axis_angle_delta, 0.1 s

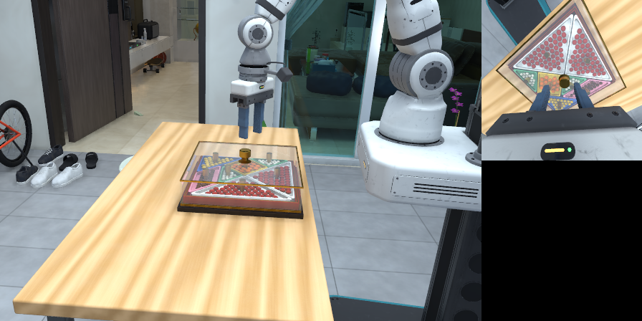R 443 117 153, 0 0 -100, 44 90 0, 48. Camera 313 1089 460, 14 -92 -36, -99 -17 3

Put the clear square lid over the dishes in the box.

position: -1.9 -0.6 3.6; rotation: -0.34 0.94 -0.08 0.1
